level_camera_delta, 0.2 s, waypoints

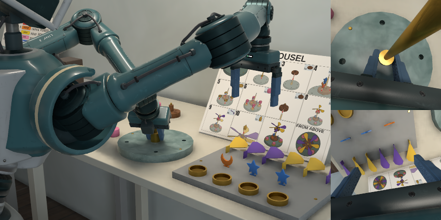R 219 318 1150, 0 100 0, -67 0 74, 110. L -36 474 1305, 13 78 61, 98 1 -22, 27. Base. Camera 496, 0 29 96, 100 1 0

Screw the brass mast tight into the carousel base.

R500500500 L502500499499508499473 B500500500
